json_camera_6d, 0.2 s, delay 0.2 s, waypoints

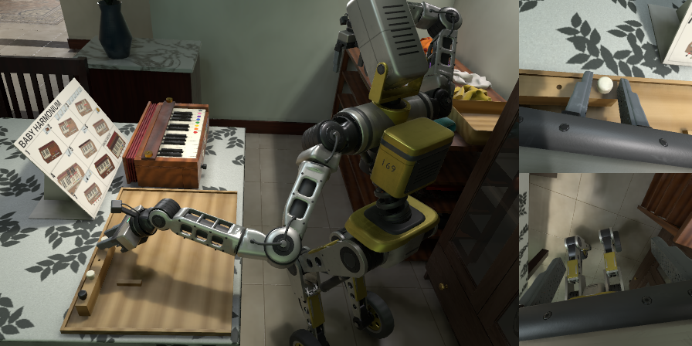R 317 -383 1347, -6 80 60, 84 -29 46, 110. L -400 173 987, -84 36 41, 13 -59 80, 32. Base. Camera 824, 6 -80 -60
{"right": {"position": [0.317, -0.383, 1.347], "rotation": [-0.541, -0.532, 0.652, 0.839, -0.289, 0.461], "gripper": 0.110}, "left": {"position": [-0.400, 0.173, 0.987], "rotation": [-0.523, -0.724, -0.449, 0.134, -0.590, 0.796], "gripper": 0.032}, "base": [0.000, 0.000, 0.000]}

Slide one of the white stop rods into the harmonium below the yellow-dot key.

{"right": {"position": [0.318, -0.382, 1.347], "rotation": [-0.541, -0.532, 0.652, 0.839, -0.288, 0.461], "gripper": 0.110}, "left": {"position": [-0.401, 0.174, 0.988], "rotation": [-0.523, -0.725, -0.449, 0.134, -0.590, 0.797], "gripper": 0.000}, "base": [0.000, 0.000, 0.000]}
